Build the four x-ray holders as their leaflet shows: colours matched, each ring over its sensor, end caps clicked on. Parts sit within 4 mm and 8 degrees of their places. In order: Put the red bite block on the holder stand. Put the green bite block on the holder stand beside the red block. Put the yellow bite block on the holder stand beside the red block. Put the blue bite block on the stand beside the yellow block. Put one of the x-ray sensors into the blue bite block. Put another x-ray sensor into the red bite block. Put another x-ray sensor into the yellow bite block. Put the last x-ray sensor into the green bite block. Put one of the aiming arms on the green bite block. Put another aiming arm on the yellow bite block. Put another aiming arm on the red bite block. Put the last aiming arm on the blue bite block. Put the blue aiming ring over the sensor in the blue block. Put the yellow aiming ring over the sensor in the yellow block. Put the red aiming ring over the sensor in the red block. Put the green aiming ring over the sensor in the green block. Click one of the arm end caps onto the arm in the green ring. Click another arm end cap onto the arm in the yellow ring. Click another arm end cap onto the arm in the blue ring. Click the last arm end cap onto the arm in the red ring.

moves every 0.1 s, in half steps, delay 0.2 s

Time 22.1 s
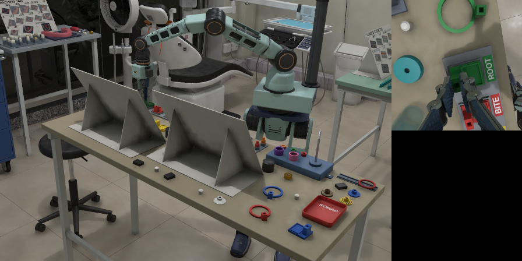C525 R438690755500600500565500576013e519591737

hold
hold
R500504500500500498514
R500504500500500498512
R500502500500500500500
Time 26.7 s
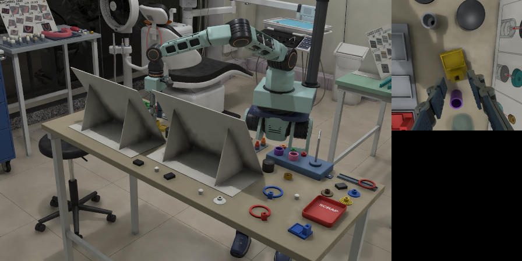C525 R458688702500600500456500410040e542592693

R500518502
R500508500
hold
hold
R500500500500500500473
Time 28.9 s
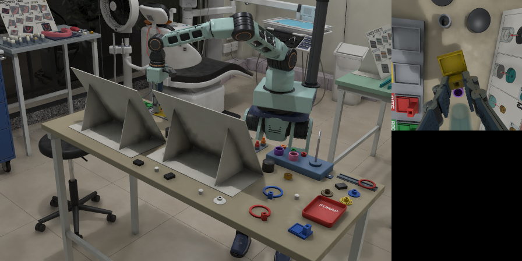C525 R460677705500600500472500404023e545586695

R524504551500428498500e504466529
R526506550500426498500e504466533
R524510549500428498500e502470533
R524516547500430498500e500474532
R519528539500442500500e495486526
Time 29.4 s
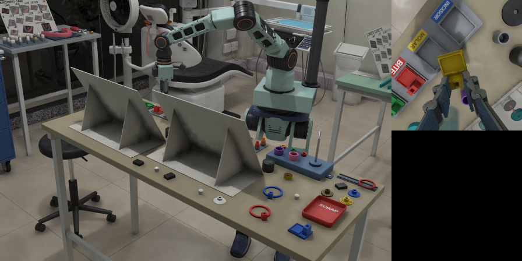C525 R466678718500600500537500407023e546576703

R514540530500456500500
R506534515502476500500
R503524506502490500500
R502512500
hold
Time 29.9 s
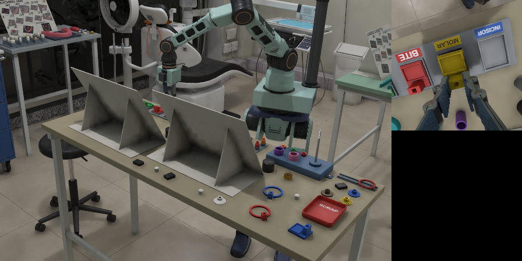C525 R471686728500600500575500434023e545573709

hold
R498508500
R498516500
R498518500
R500514500
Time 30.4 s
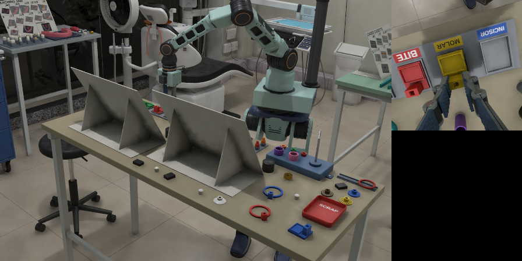C525 R471689728500600500576500435023e544574708

R500510500
R498506502
R498504502
hold
hold
R498502502500500500514
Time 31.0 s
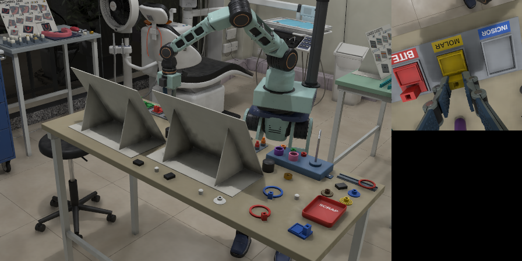C525 R471692728500600500576500435023e542575708

R498502502500500500512
R500502500
hold
hold
hold
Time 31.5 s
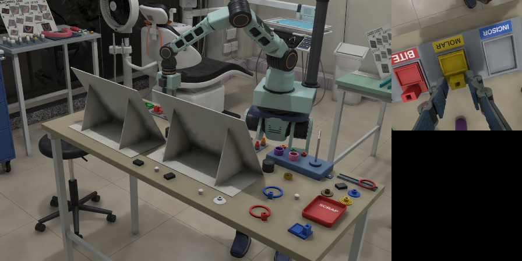C525 R470692728500600500576500435035e542576708

R500498500
R500490500e500492498
R500476500e500476498
R500462500e500462500
R500452500e502454502
R500450500e502454500
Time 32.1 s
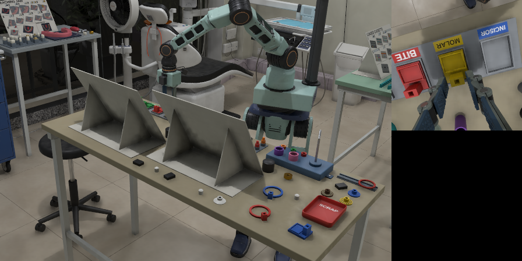C525 R471688728500600500576500435035e543573708

R500450500e502454500
R500458500e500458500
R500462500e498460500
R500462500e498460500
R500470500e496464499
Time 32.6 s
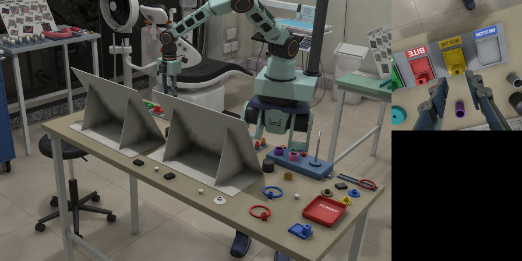C525 R471675728500600500576500435035e543561708

R500484500e494480499
R500498500
hold
hold
hold
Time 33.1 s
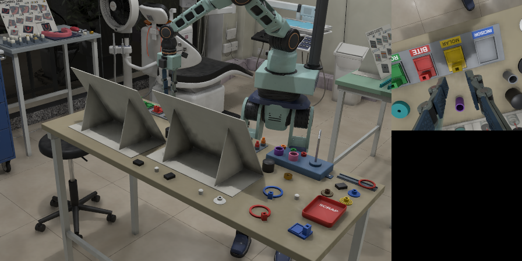C525 R470670728500600500576500435035e542554708

hold
B501502499
B504505496
B507510492
B510514489
B512519486
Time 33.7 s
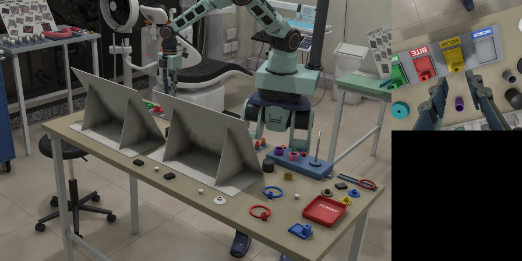C525 R471670727500600500575500434035e543554707

B515522483
B518525481
B521529478
B522531476
B523534474
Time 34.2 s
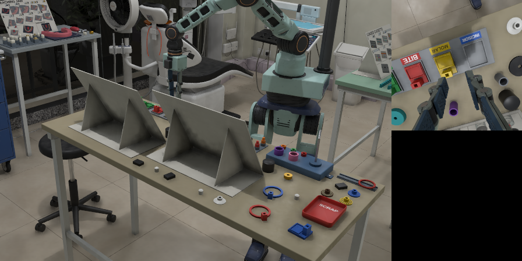C525 R478670724500600500571500430035e547554700

B524535473
B525536473
B526536472
B526536472
B526536471
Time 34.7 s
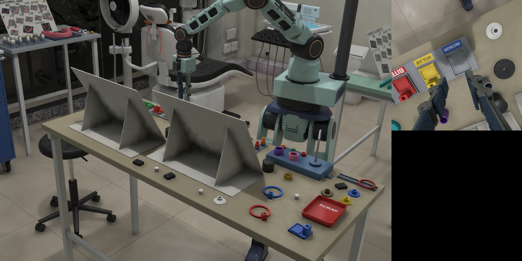C525 R488670717500600500564500423035e555554687

B525535473
B524533475
B522532476
B520529478
B518526480
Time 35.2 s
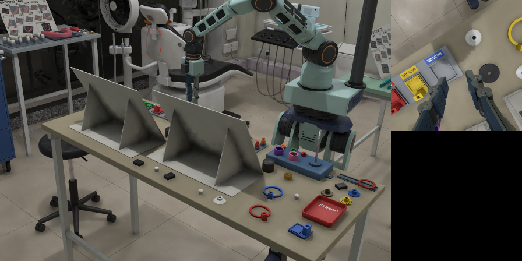C525 R497670709500600500555500417035e560554672

B516522482
B513519485
B510515489
B507511492
B504506495
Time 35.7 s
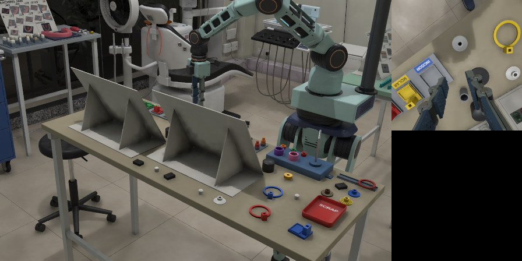C525 R503670704500600500550500413035e564554662

hold
hold
hold
hold
R506496487500496500505
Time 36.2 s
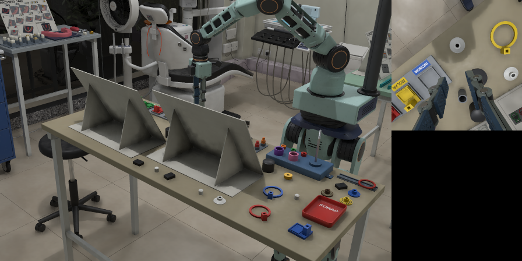C525 R504670703500600500548500413035e564554659

R512490471500492500500
R523482447500486500500
R532476423500480500500
R538472410500476500500
R538470408500474500500
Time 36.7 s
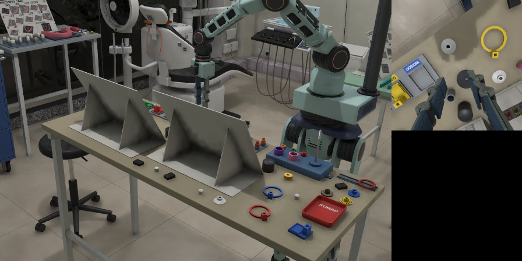C525 R508667694500600500555500417040e568550657

R538470406500472498500e561466466
R541470402500474498500e561470468
R541470404498474498500e561472478
R538470408498474498500
R538470406500474498500
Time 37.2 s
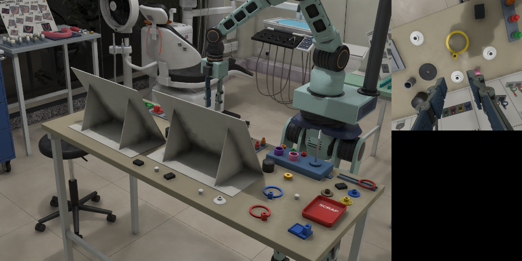C525 R519659668499600501574501433040e586539647

R541470402500474500500
R540472406498474500500
R538470406498474498500
R538470408500474498500
R539470404500474498500e538490491
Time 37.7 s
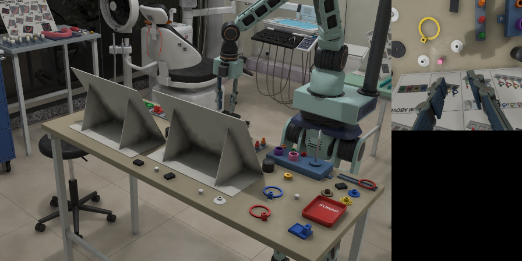C525 R530651642499600500589501454040e602532645

R541470404498474498500e534494488
R538472406498474500500
R538472406500474500500
R538470406500474500500
R539470402498472500500
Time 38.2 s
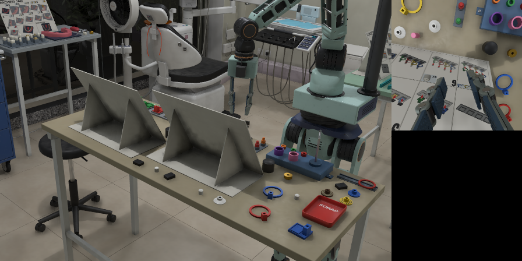C525 R541642616500600500597501477040e612530643

R541474404498474498500
R541486404500474498500
R539500402500474500500e511520461
R539516404498474500500e510524455
R538528406498474500500
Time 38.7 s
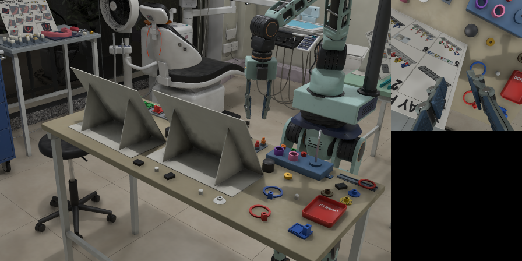C525 R552636589500600501600500503040e617531638

R538540408498474500500
R536550412498476500500
R535554416498476500500
R535554414498476500500
R535554414498476500500
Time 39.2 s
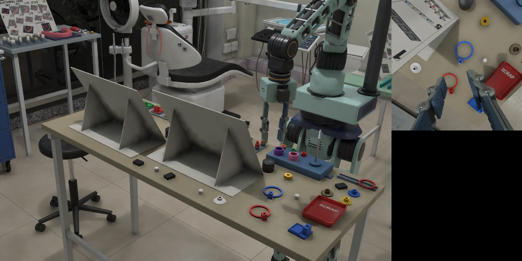C525 R563646564500600501596500527040e618540624

R535554416498478500500
R535554416498478502500e505560448
R535554414498476502500e505566448
R533554414498476500500e500570452
R533556414498476500500
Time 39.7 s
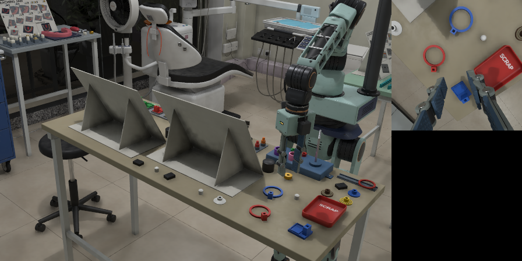C525 R573661541500600501588500547040e617555609

R533558418498476500500
R532558422498478500500
R527558435498482500500
R518554452498488502500
R508540473498494502500
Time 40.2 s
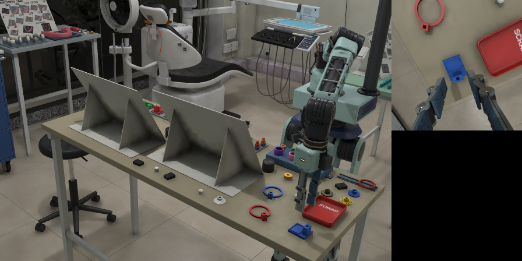C525 R583677519500600501576499565040e616579596

R502526486496496499500
R499512496
hold
hold
hold
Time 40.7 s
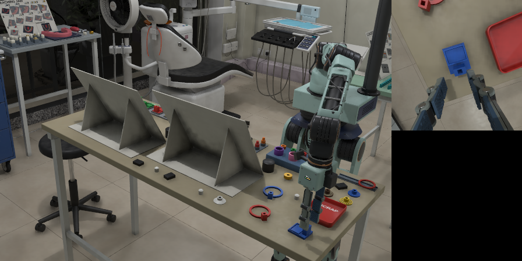C525 R584685513500600500572500569040e614592593

R501506510500498500500
R500514518502496500500
R500526518500496500500
R499536510500496500500
R499534504
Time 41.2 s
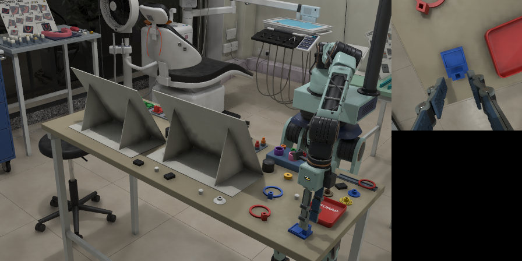C525 R584687516500600500571500571040e615590593

R500526500
hold
hold
R500500500
R500500500500500500473
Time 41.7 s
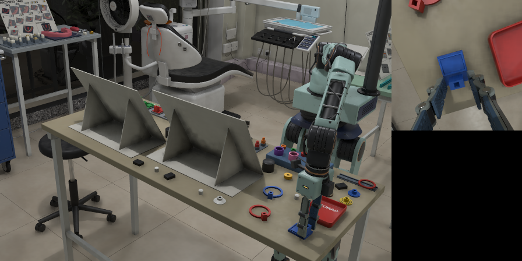C525 R584693517500600500570500571040e615592593

hold
R500500500
hold
hold
hold
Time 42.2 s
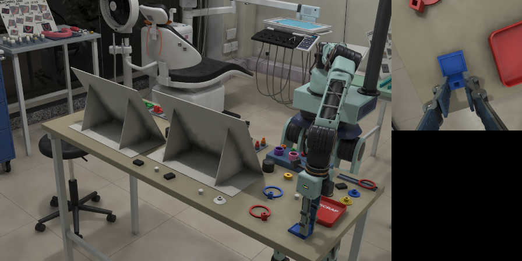C525 R584693517500600500570500571023e615592593

hold
hold
R500486500
R500466500
R500438500
R499416506500502500500
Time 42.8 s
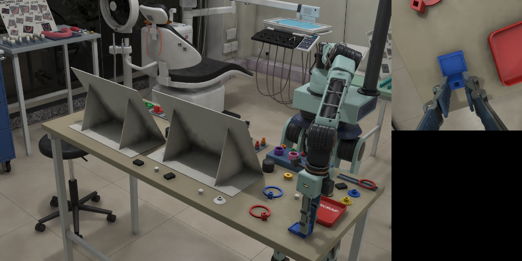C525 R584691517500600500570500571023e615591593

R489408523500506500500
R478410546502510500500e512418532
R467426566502514500500e511414538
R463442580502516500500e505418541
R458448587502518500500e502420549
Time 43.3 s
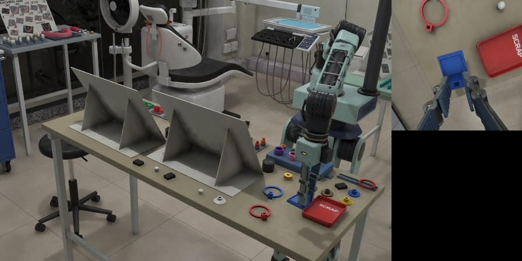C525 R581669523500600499574501568023e617574598

R458448587502518498500e498430548
R459448585502520498500e498438548
R459448585502520500500
R459450585502518500500
R459448585502518500500
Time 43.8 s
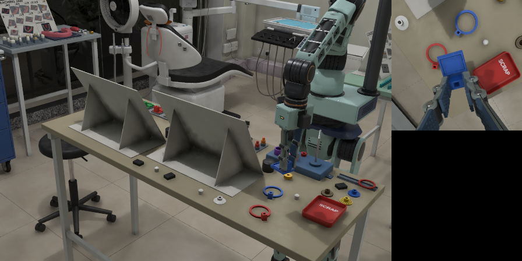C525 R570655547500600499584500554023e617552612

R459448585502518500500
R459450585502518500500
R459454585502518498500
R456458589502520498500
R456468593502520500500e499474542
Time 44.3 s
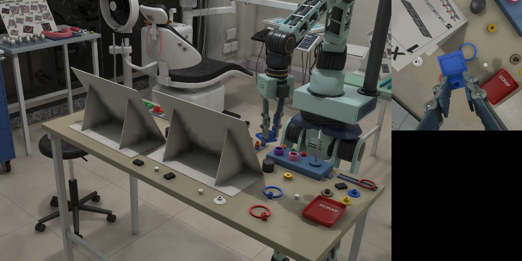C525 R559641570500600499592501539023e616538627

R458484593502520500500e498480534
R455502595502520500500e490486529
R453516595502520500500
R454524593500522500500
R456530591500520500500
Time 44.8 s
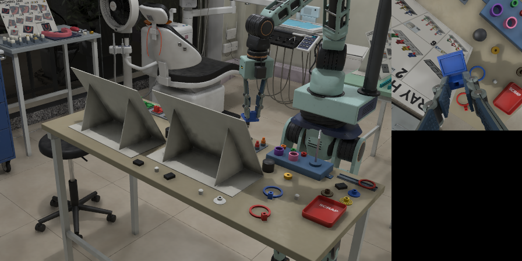C525 R546636596500600500598500520023e615531638

R456534593502520500500
R456534591502520500500
R458534593502520500500
R458532589500518502500e467510502
R456534591500520502500
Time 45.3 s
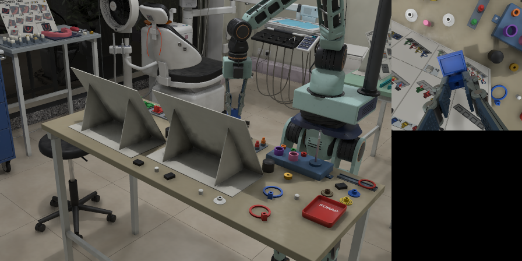C525 R534645621501600500600499501023e607531643

R456534591502520500500
R456534591502520500500
R456532591500520502500
R456534593500520502500
R456534593502520502500
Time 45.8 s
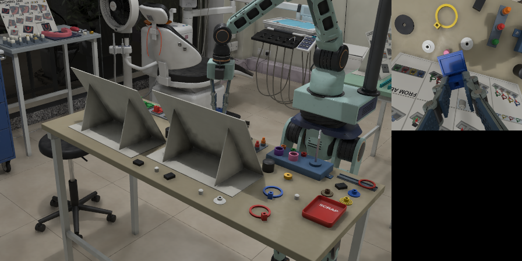C525 R522654646501600500598499482023e596535644

R456534589502520500500e444532513
R458532589500520500500e441534517
R456532591500518502500e443534523
R456532591502518502500
R456534593502520502500
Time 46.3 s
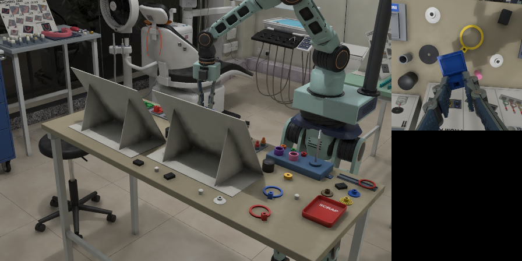C525 R509664672501600500593499463023e579543649

R456534591500520502500
R456534593500520502500
R458534589502520502500
R458536587502520502500e450556542
R458538587502518502500
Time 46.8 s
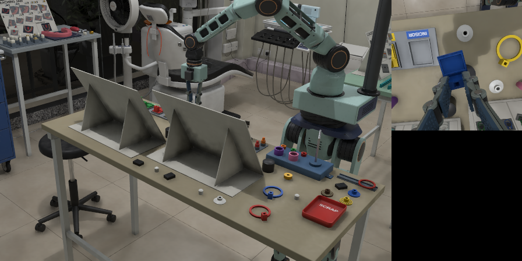C525 R497673697501600500585499447023e563555660

R464542572500516502500
R475542555500512502500
R486534530502506502500
R493524511
R498512502
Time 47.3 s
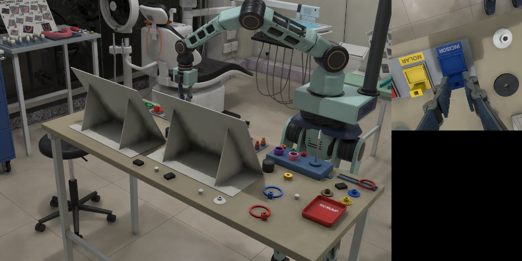C525 R488684717501600500576499435023e551570673

R500504500
hold
hold
R494502487
R489506476
R492510481
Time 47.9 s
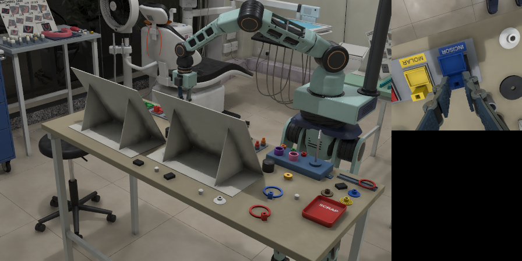C525 R487687717500600500576500435023e550572674

R497514496
R500516502
R500516502
R500512500
R500508500500500500500
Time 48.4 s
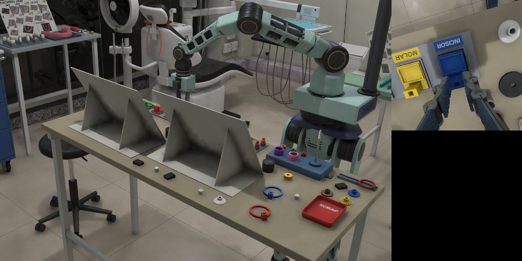C525 R486690714500600500576500435023e549575673

hold
hold
R498500500500500500514
R498500500500500500512
hold
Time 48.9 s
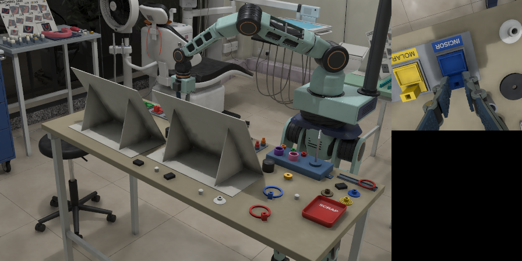C525 R486691714500600500576500435023e549576673

hold
hold
R500500500
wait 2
R500484500
R504468497
R518452484500496500500e521460477
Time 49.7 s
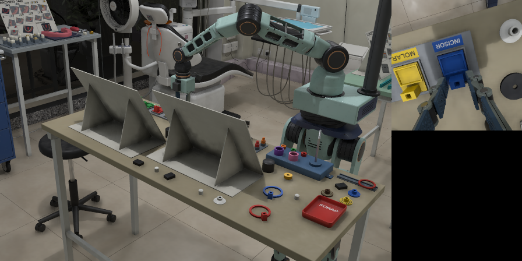C525 R486691714500600500576500435035e549576673

R536446468500492500513e533444464
R559460449500488500500e542434457
R577484433500486500500
R582496426500484498500
R582498426500484498500
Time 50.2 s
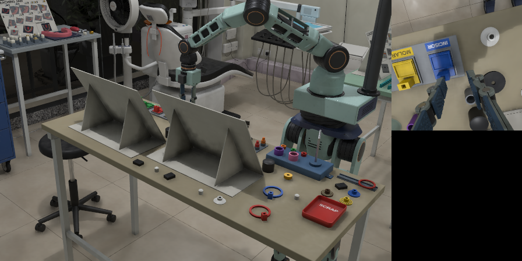C525 R493681707499600500579500439045e556564666

R582500426500484498500
R584498426500482498500e553456463
R582498428498482498500e555462467
R580498428498484498500e554464475
R582498426500484498500
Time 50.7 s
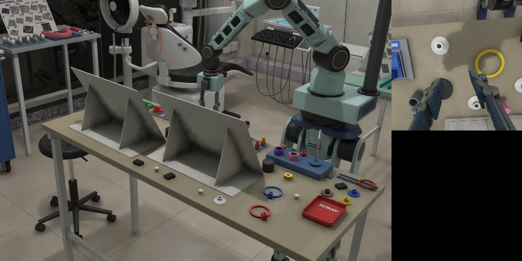C525 R517680687499600501588501453048e571548656

R582498428500484498500
R580500428500484498500
R576500425500484498500
R564498413498482498500
R547498403498482498500e547492464
